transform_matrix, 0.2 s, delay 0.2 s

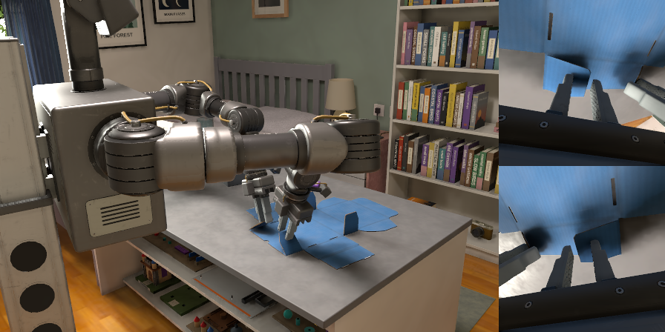R 496 -46 659, -1 34 -94, 3 -94 -34, 26. L 493 55 658, 1 -34 -94, 3 -94 34, 26. Base. Camera -112 -973 1209, 45 83 -31, 87 -49 -3
right matrix: 0.999 0.032 -0.011 0.496 0.033 -0.940 0.341 -0.046 0.000 -0.341 -0.940 0.659; gripper: 0.026
left matrix: 1.000 0.029 0.009 0.493 0.030 -0.941 -0.338 0.055 -0.002 0.338 -0.941 0.658; gripper: 0.026
base: 0.000 0.000 0.000

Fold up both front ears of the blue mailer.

right matrix: 0.999 0.029 -0.016 0.496 0.033 -0.929 0.368 -0.034 -0.004 -0.368 -0.930 0.639
left matrix: 1.000 0.028 0.013 0.494 0.031 -0.930 -0.366 0.043 0.002 0.367 -0.930 0.638
